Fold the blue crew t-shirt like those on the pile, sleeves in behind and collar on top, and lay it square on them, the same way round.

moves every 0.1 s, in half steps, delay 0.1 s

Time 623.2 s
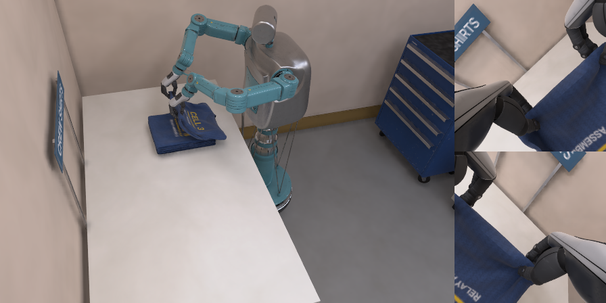C544 R432808674505600502405506468005t521536624i522557626m505555625e467744752 L446808632505600502595494532003t511469625i517451625m504450626e517749587

R478518496501498498500 L480516497
R477520494 L478520496501500498500
R472522494 L474524495501498498500
R470524494501500498500 L473524492501498498500
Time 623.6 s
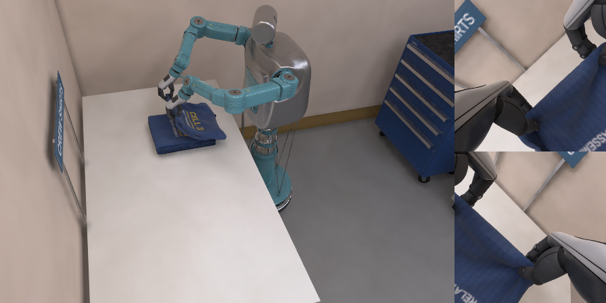C544 R427812673506600503406507468005t521536624i522557626m505555625e466747749 L441812632507600502594493532003t511469625i517451625m504450626e515751589

R470526494499498496500 L472526494501498498500
R471526492 L470526494501498496500e488512521
R469526493501498498500 L470526494e488512521
R470526494 L473526492501500498500e489514519
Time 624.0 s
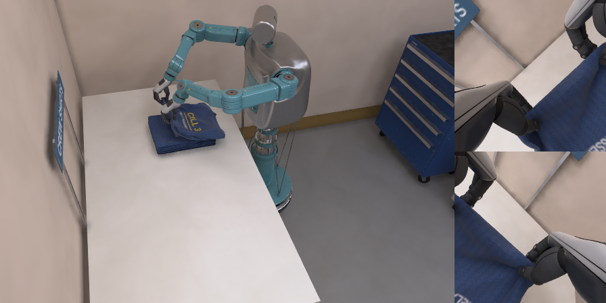C544 R421818671509600503406509466005t521536624i522557626m505555624e465751745 L435818630509600503594490533003t511469625i517451625m504450626e512754594

R471526492501500496500 L473528492503500499500
R473526492501500496500 L473526492501500498500
R474528491501500496500 L475528493501500496500
R476530491 L476530491
